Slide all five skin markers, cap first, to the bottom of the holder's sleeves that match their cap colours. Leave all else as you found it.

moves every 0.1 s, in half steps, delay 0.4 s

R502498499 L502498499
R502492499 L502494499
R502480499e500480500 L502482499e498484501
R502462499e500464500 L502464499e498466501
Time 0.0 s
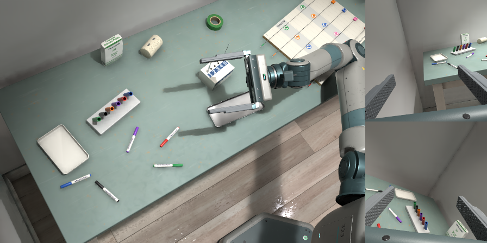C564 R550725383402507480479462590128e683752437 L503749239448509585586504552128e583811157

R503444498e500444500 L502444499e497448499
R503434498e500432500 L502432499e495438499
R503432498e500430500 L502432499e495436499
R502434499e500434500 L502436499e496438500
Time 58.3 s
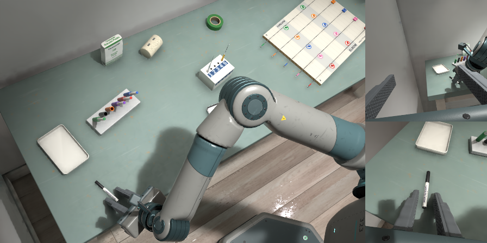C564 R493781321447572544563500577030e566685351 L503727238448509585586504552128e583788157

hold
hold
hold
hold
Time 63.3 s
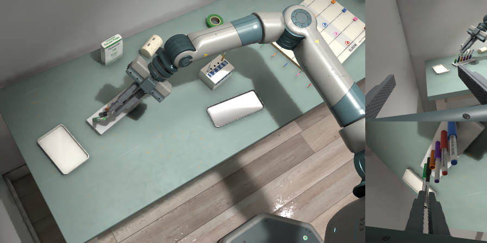C564 R489758376437568463577548459008e613706425 L503727239448509585586504552128e583788157

R498512504
R496512505
R496512505
R496512505
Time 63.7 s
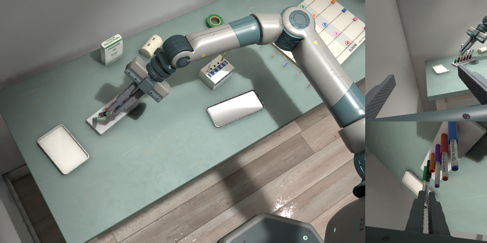C564 R488760377437569463577548458008e613707425 L503727239448509585586504552128e583788157

R497512506
R497512506
R496512505
hold
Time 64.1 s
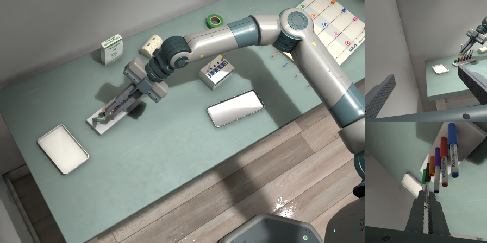C564 R488762378437568463577548459008e612709424 L503727239448509585586504552128e583788157

hold
hold
R501500502
R501500502500500500510
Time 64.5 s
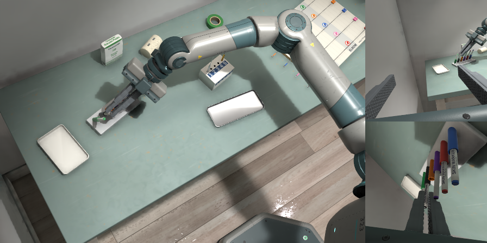C564 R487764379437568463577548459008e611710424 L503727239448509585586504552128e583788157

R501500502500500500507
hold
hold
hold
R507492500
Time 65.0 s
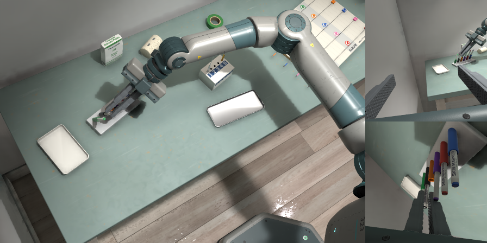C564 R487765379437568463577548459017e611711424 L503727239448509585586504552128e583788157

R516482507
R529464513
R543440519
R557416518
R564392514e554452521
R562388507
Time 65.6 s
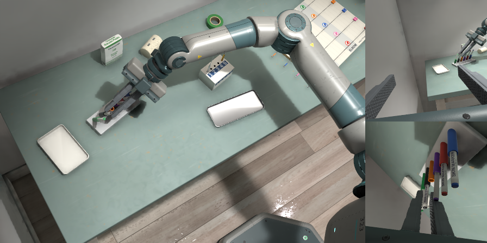C564 R487764379437568463577548459015e612710424 L503727239448509585586504552128e583788157

R555396503502498499540
R544416500502498499540
R532434500500500500540
R522456498500500500534
